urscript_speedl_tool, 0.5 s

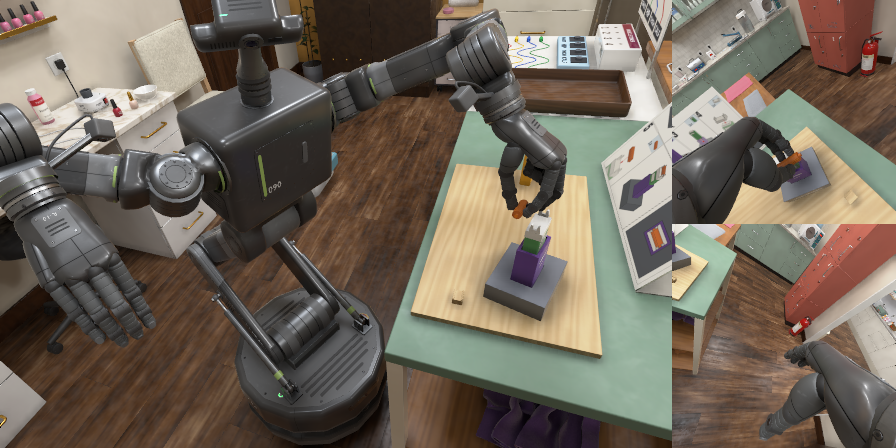R -310 373 343, 0 100 0, 71 0 -71, 96, tips 15 -12 123, 21 106 124, 4 106 125, -13 107 122, -28 104 102. L 237 416 508, -9 99 -13, -83 -1 56, 8, tips 15 -34 124, 24 -57 125, 6 -58 125, -10 -41 57, -22 -41 52. Base. Camera 1466, -7 64 77, 99 11 0

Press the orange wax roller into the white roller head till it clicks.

speedl(in_tool([0.000, 0.001, 0.000, 0.00, 0.00, 0.00]), a=5) # right
rq_move(0) # right
set_thumb([0.000, 0.000, 0.000]) # right
set_index([0.000, 0.000, 0.000]) # right
set_middle([0.000, 0.000, 0.000]) # right
set_ring([0.000, 0.000, 0.000]) # right
set_little([0.000, 0.000, 0.000]) # right
speedl(in_tool([-0.050, -0.050, 0.011, 0.00, 0.04, 0.04]), a=5) # left
rq_move(255) # left
set_thumb([0.000, 0.000, 0.000]) # left
set_index([0.000, 0.000, 0.000]) # left
set_middle([0.000, 0.000, 0.000]) # left
set_ring([0.000, -0.002, -0.002]) # left
set_little([-0.001, -0.003, -0.002]) # left
set_base([0.000, 0.000, 0.000])
